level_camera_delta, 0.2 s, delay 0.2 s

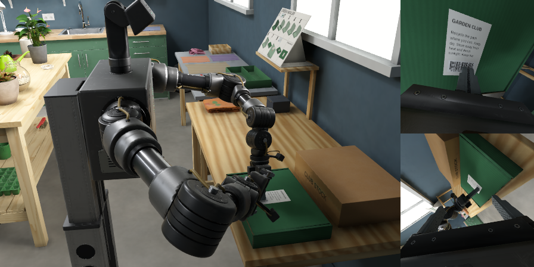R 166 616 943, 40 49 77, -44 84 -31, 110. L 205 770 1153, 5 95 -30, 15 -31 -94, 3. Base. Camera 1658, -1 41 91, 100 2 0

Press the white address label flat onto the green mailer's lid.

R500500500500500500500 L497470510500500500509 B500500500
